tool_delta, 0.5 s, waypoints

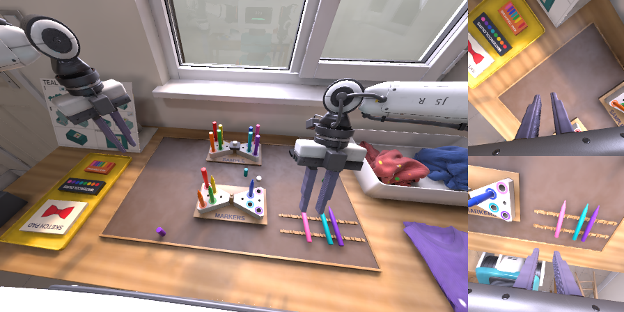R 196 375 175, -6 90 -44, 99 1 -11, 30. L -322 318 342, 0 100 0, 58 -1 81, 21. Base. Camera 528, 0 73 68, 100 0 0

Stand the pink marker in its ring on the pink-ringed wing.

R529529535499459501500 B500500500
